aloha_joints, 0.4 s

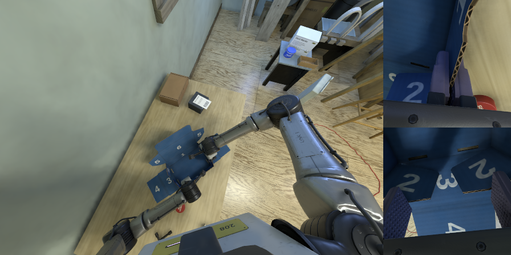R joints 66 30 -125 110 48 -58 -11, 329 -137 94, 1 0 -100, 94 34 1, 93. L joints 2 17 -73 108 -2 -93 3, 184 12 52, 15 6 -99, -93 -33 -16, 2. Torso joints 511. Base. Camera 215 -15 874, 35 -9 -93, -25 -97 0
[0.038, 0.299, -1.276, 1.880, -0.041, -1.617, 0.054, 0.03, 1.155, 0.531, -2.175, 1.912, 0.838, -1.010, -0.192, 0.99, 0.511, 0.000, 0.000, 0.000]

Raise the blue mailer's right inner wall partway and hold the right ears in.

[0.037, 0.305, -1.272, 1.884, -0.031, -1.612, 0.051, 0.31, 1.149, 0.522, -2.176, 1.898, 0.849, -1.003, -0.200, 1.00, 0.510, 0.000, 0.000, 0.000]
